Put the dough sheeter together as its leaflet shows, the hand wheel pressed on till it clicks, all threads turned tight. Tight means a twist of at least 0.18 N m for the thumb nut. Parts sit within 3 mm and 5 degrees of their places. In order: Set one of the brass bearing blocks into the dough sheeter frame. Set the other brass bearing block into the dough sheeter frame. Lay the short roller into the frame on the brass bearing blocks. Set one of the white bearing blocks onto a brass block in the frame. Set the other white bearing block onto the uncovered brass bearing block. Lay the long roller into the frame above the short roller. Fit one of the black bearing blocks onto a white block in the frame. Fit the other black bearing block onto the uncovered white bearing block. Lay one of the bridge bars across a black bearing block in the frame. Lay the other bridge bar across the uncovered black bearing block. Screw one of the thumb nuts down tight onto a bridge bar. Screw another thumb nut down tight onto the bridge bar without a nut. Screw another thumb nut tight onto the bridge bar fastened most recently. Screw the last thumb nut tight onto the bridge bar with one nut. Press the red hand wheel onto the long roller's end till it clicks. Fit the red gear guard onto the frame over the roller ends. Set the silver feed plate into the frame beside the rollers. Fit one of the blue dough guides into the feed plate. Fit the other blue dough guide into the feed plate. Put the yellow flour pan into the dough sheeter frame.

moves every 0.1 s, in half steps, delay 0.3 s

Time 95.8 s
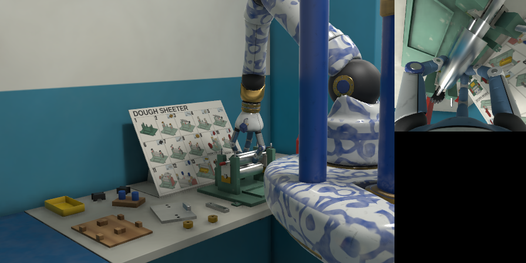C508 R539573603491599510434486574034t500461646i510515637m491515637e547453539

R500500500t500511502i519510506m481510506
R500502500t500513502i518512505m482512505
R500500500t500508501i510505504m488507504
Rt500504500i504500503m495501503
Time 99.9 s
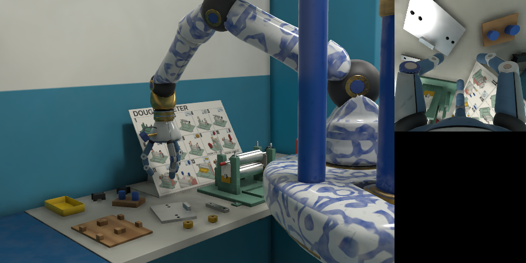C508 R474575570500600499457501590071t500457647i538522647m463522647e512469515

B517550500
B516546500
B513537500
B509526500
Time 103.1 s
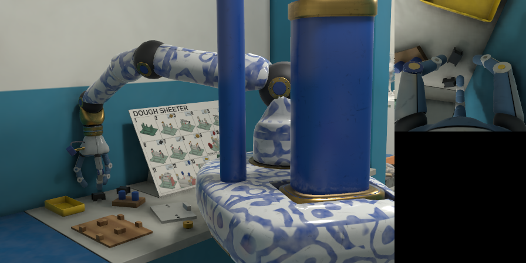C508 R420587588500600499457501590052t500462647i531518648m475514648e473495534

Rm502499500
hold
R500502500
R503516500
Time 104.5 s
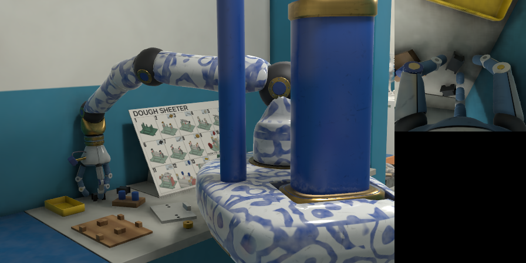C508 R421595588501600499457501590047t500462647i530518648m482511647e473500535

Rt500507501i496497501m505498500
Rt500509500i496497501m505497500
Rt500510499i496498501m505497500
Rt500511498i495498500m505496499
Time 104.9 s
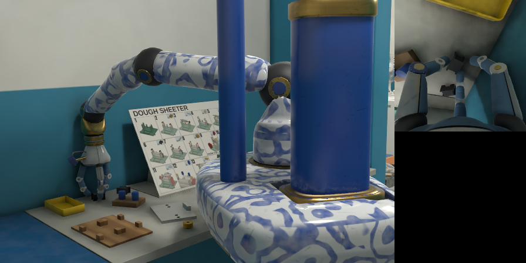C508 R421595588501600499457501590034t500470649i525514649m486508648e473500535

Rt500512497i494497499m506494498
Rt500513497
Rt500515495i495496500
Rt500517493
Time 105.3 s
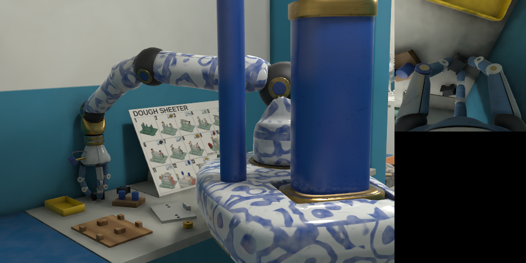C508 R421595588501600499457501590027t500476649i521513650m488510650e473500535

Rt500518492i496495499
hold
R503498500
R514476494500502500500
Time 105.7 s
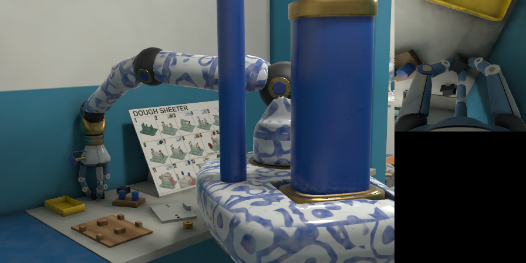C508 R421594588500600499457501590026t500479648i520515651m488512650e473499535

R532450484500508500500
R566440467500516500500e510396448
R597446456500522500500e521382439
R614450453500526500500e534384443
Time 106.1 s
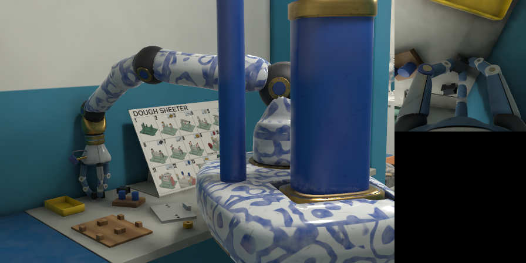C508 R423592588500600499458501591026t500480648i521515651m488514650e473492533

R620450456499528499500e544394453
R624450468499534499500e548408463
R626448481499540499500
R626450495500544497500
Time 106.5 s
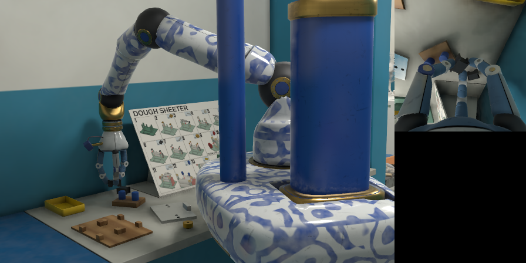C508 R445579578499600499475500597026t500480648i521515651m489514650e480468521

R627450505499548496500
R627450516497550497500
R629450523497552497500e548458500
R626452526500554497500e542466500
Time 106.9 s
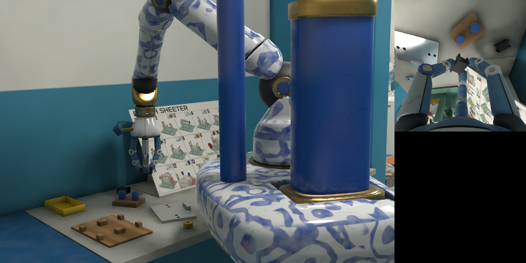C508 R468570575498600500501500600026t500480648i521515651m489514650e491453517

R623452526500554497500e541470501
R626452526500554497500e542472505
R627456528499554499500e538480510
R622476525499552499500
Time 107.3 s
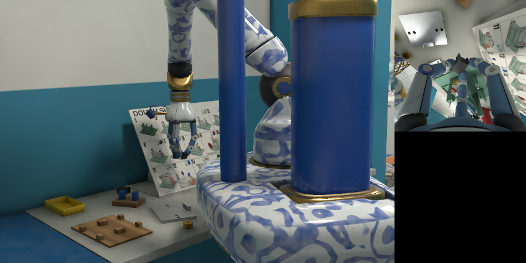C508 R497559580498600500541501591026t500480648i521516651m489514650e502444518

R609502524497546497500
R571532517499530496500
R533550510500514497500
R508536503
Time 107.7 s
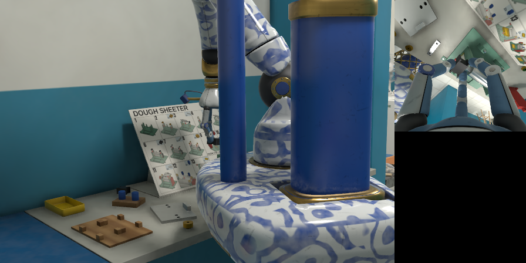C508 R518554584498600499568502573026t500481647i521516651m488514651e509442522

R503514500
hold
hold
hold
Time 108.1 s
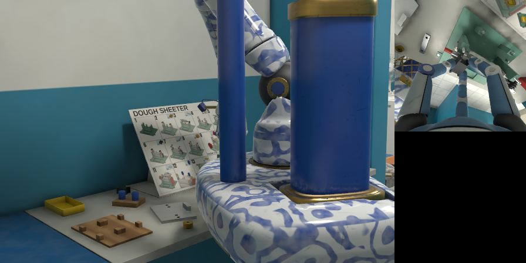C508 R525561586499600499575501566026t500481647i521516651m488514651e507445528

hold
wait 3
R494500497506494494500
R490502496510486490500
R487502493511482489500
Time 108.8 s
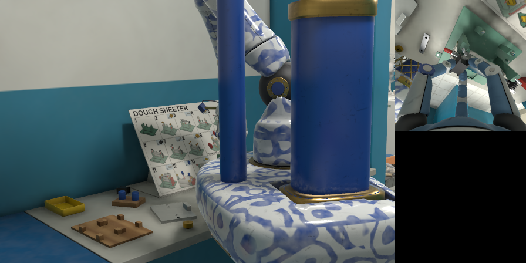C508 R525561586499600499575501566026t500481647i521516651m488514651e507445528

R489502494510484490500
R493502496507490493500
hold
hold
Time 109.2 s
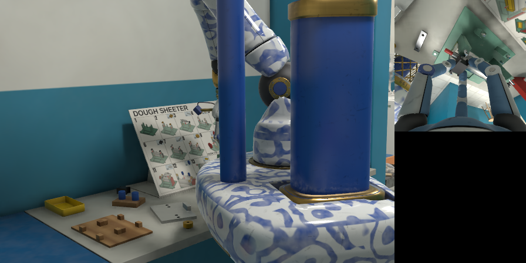C508 R523562585506600506567491573026t500481647i521516651m488514651e505444523

R500500500
hold
hold
hold
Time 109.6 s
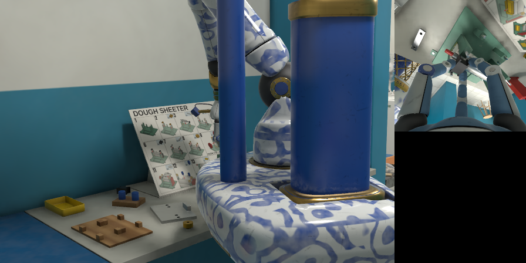C508 R523562585507599508566489574026t500481647i521516651m488514651e504444522

hold
R500502500
R499504499
R499506499
R500508500
R500510500
R500512500
R501498501
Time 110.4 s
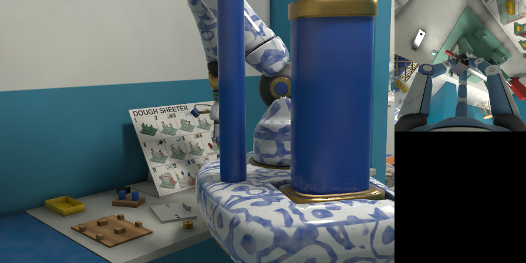C508 R522563585507599508566489574026t500481647i521516651m488514651e504444522

hold
R503496500t500504500i495497499m505490497
Rt500506499i495498499
Rt500508498m506490496
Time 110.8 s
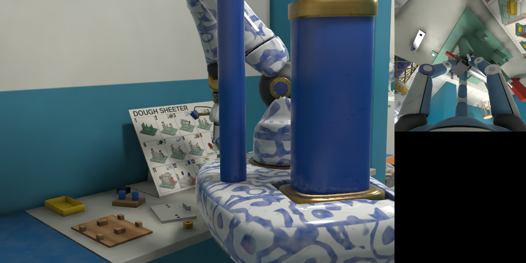C508 R522563585507599508566489575025t500483647i522512651m488515651e504444522

Rt500513495i496499498m507491496
R501498501t500515493
R501494501t500517492i496500499
R503490500
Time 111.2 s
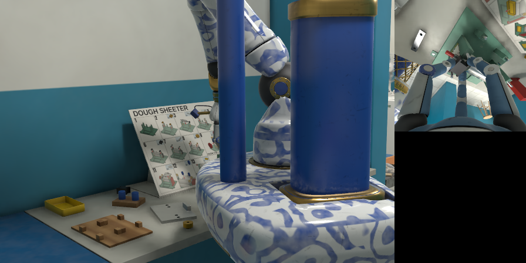C508 R522563585507599508566489575025t500481648i521512651m487514651e504444522

hold
R500498500t500497501
Rt500493502
Rt500491502
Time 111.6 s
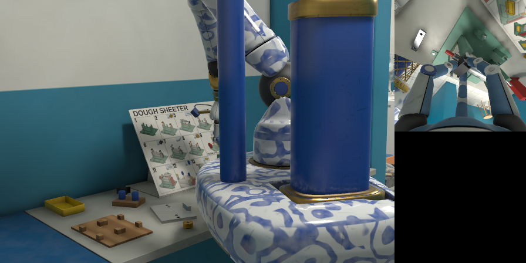C508 R523562585507599508566489574022t500488646i518512650m485518652e505444522

Ri497500500m508491496
Rt500503499i495501499m507493497
Rt500511497m506494497
hold
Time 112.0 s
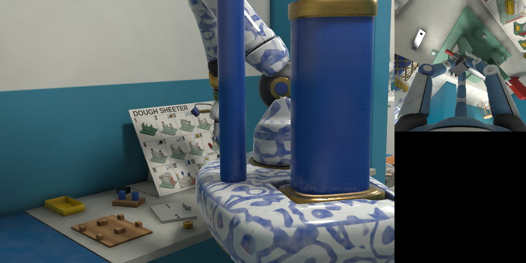C508 R523562585507599508566489574024t500478648i518511650m486511651e504444522

Rt500508498
Rt500510496i498499499m506491496
R492494497500498500500t500513495m506490497
R476480490500492503500t500515494m505490497
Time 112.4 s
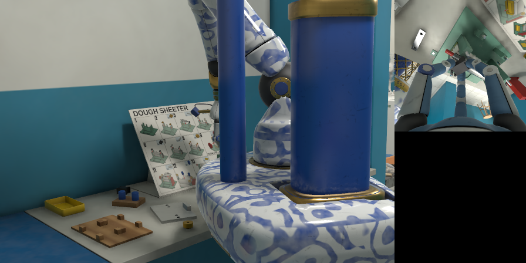C508 R523562585507599508566489574023t500481648i516512650m485512651e504444522

R450482479501482507500t500516493i499497500
R422508465501470510500t500515492
R406544461503466511500
R415576466501470510500
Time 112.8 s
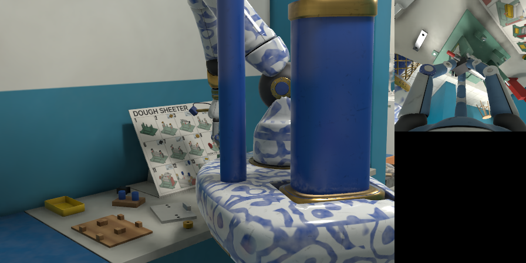C508 R519559584506599508563490577022t500484647i515513650m483514652e506442518

R439600476500478508500e469536557
R466614486500486506500e471548581
R486610492e483550591
R497588497e502542583
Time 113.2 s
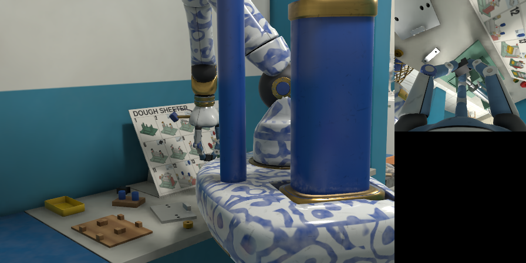C508 R502570577497599510546492589022t500487646i516514651m483516652e503445522

R501556499e509528562
R501524499e510512532
R500506500e506502511
hold
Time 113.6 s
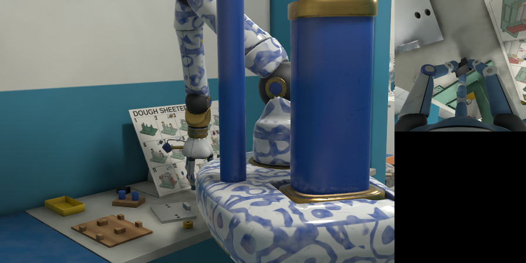C508 R498592575495599510542493591022t500487646i516514651m483516652e500454537

hold
hold
hold
hold
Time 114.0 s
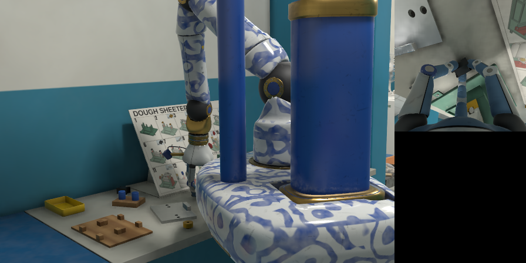C508 R498593575495599510542493591022t500487646i516514651m483516652e501454539

R499500499503498497500
R497502494508496491500
R494504492514494489500
R493506490517494486500
R494506492515496484500
R494506492514496486500
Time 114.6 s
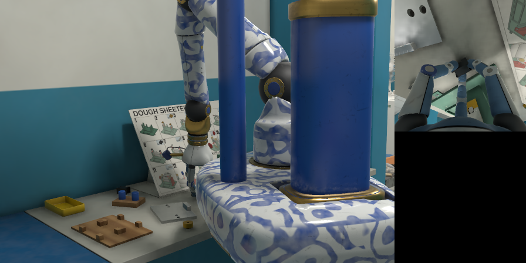C508 R498593575498599514540488591022t500487646i516514651m483516652e499455537

R494506494511496491500
R499508499
R501510501
R500510500
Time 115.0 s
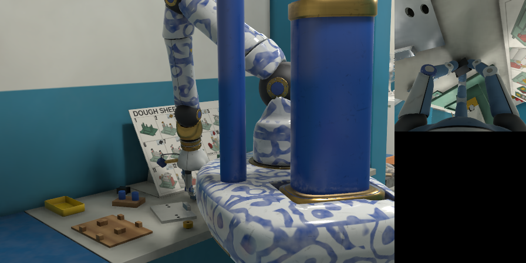C508 R497594573507597524535475590022t500487646i516514651m483516652e493457530

R500498500
Rt500495503
Rt500492504
Rt500491504
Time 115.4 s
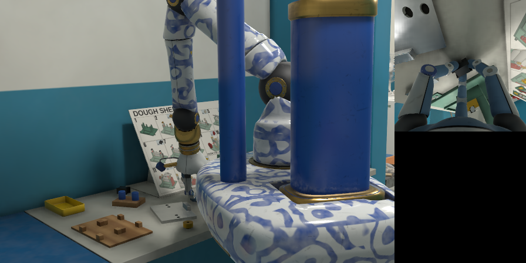C508 R497595573508596526534473590022t500488645i516514651m483516652e495457534

Rt500496502
Rt500501500i497498499
Rt500494500i505503500m496501500
Rt500495498i505502500m495502500
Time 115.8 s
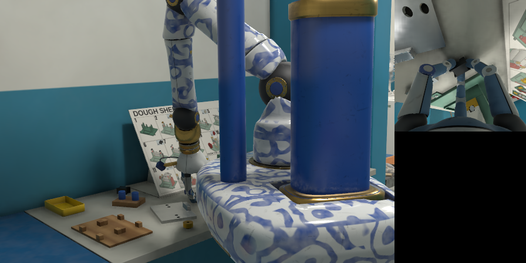C508 R497595574507596526534473590023t500480649i516510651m483511652e494457533

hold
R499502499t500495498i505503500m495502500
Rt500493499m497502500
Rt500489501m499501500
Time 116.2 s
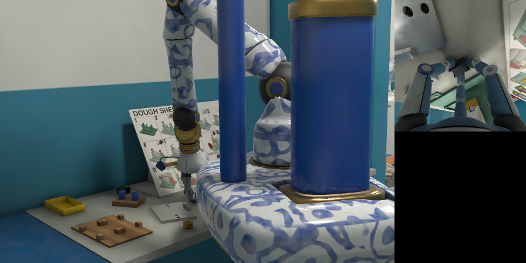C508 R497595573507596526534473590029t500478647i519512650m480512652e494457533

Rt500486503
Rt500490504
Rt500496504
Rt500501503
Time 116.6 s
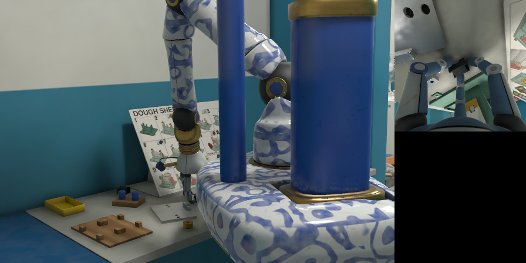C508 R497595573507596526534473590039t500472645i523514650m477514652e494457533

Rt500503503
hold
Rt500498503
R501504504t500493502
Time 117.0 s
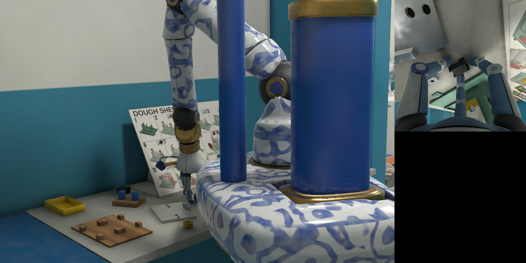C508 R497595573507597525534474590037t500474647i523514650m477514652e494457532

R506494506497510500500t500488502e459516451
R506480508492520503500t500491500e440522418
R499466507489526506500t500493499
R511464511482544510500t500502498i501500499m497501499
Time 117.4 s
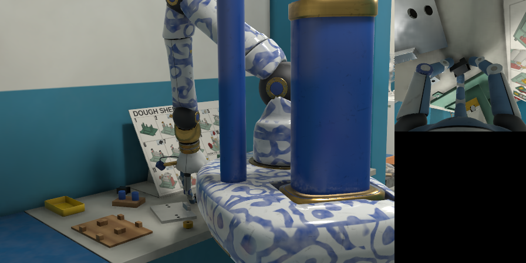C508 R497595573507597524535475590036t500476648i523514650m477514652e492458529

R520468520475564514500t500505498i504502499m495502499
R518480518476564516500t500506499i505502499
R514496514482546513500t500505499i504502499m495502499
R509504508490526510500i502500499m496502499
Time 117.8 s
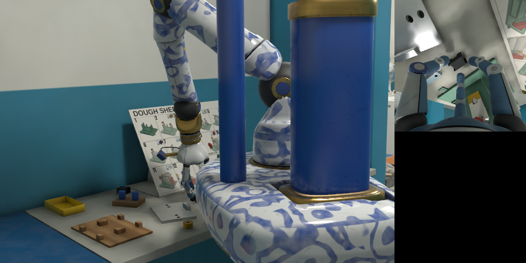C508 R499588574506599511559487580041t500469648i524514650m477514651e486460522

Rt500502500i500500499m498501499
Ri499499498m500500498
hold
Rt500493500i496498499m503498498
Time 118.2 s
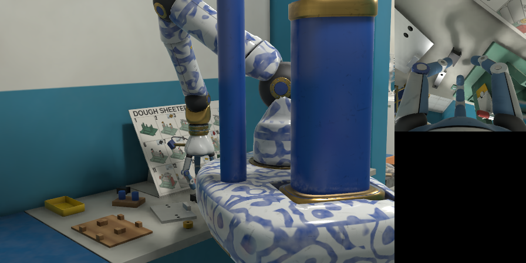C508 R501587577499600499580501560044t500474647i528516649m471517650e488461528

Rt500492500i494497500m508495499
Rt500491500i494497500m507496499
Rt500492499i494496499m507496499
Rm505497499
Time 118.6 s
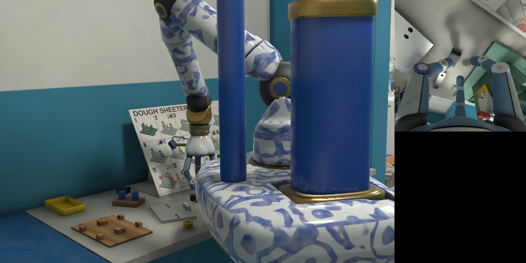C508 R501587577499600500580501560043t500472647i525515647m473516648e488461528

Rt500497500
hold
hold
hold
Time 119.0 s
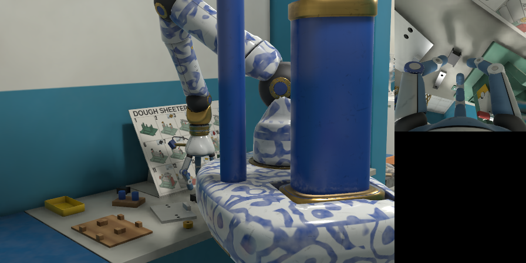C508 R501587577499600500580501560038t500463646i519511646m481511647e488461528

hold
R500516494499502499500
R501532490
R500538492500502500500
R501532496e490520513
R501518499
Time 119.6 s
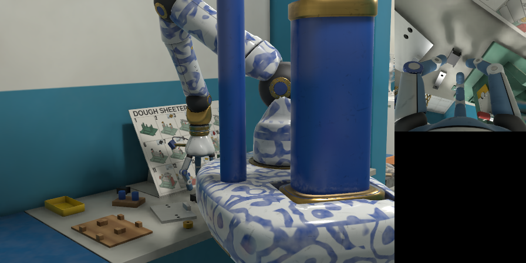C508 R501590576500600499580501560037t500462647i518510646m482510647e487463529

hold
hold
Rt500510500i495498501m504498501
Rt500505503
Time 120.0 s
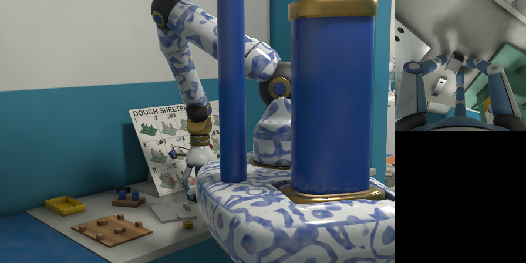C508 R501595575499600499581501559037t500462647i518510646m482510647e485466531

Rt500506502m504498500
Rt500508501i496497501m504497501
Rt500511499i496497500m504497500
Rt500511498i495497500m504497500
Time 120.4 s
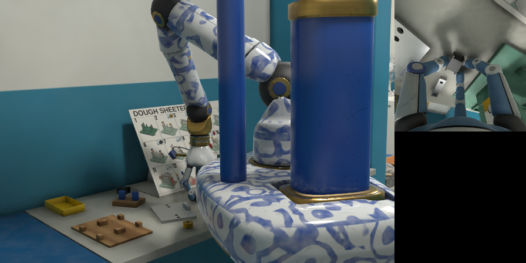C508 R501595575499600499581501559028t500468648i515509647m485509648e486466531

Rt500513497i495496499m505497499
Ri496495499m505495499
Rt500510497i496492498m504494499
hold
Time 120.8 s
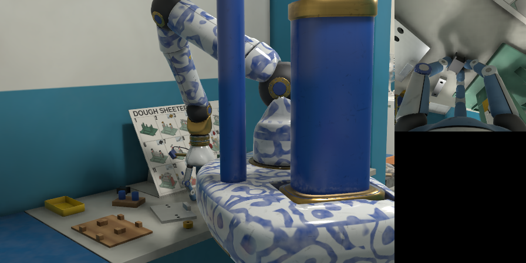C508 R501595575499600499581501559022t500474649i512509649m487509649e486466531

Rm503493498
hold
R500494500
R500464500
R504424501
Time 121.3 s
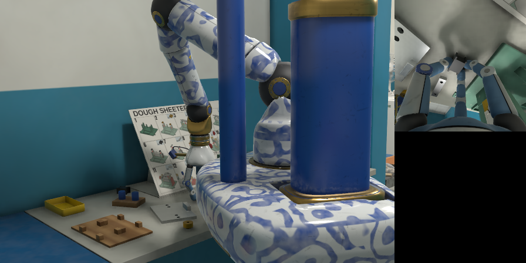C508 R501595575499600499581501559021t500474649i512509649m488509650e486466531

R514390506500498500500
R528372514500496500500e544430445
R550374524500494500500e551438457
R571386531499492499500
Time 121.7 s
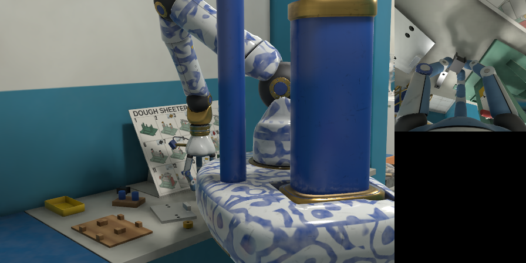C508 R503578576499600500580501560021t500474649i512509650m488509650e490457524

R589414541499490499500
R596444545499490499500
R567498532
R531538514500496497500
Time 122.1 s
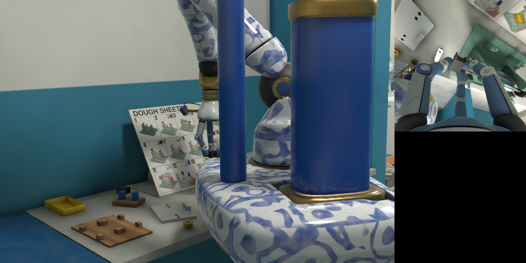C508 R516558582499600499577501564021t500474649i512509650m488509650e502445520

R506538503500498497500
R501516501
hold
hold
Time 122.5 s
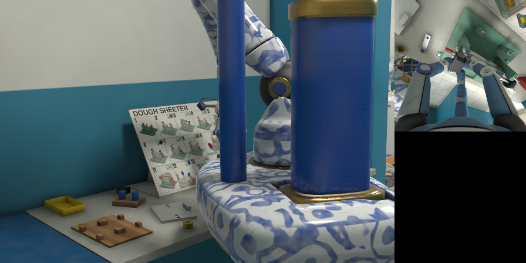C508 R524561586500600499575501567021t500474649i512509650m488509650e504446527

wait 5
R501502499501500499500
R500504497504500496500
R499506499504500496500
R499508499503500497500
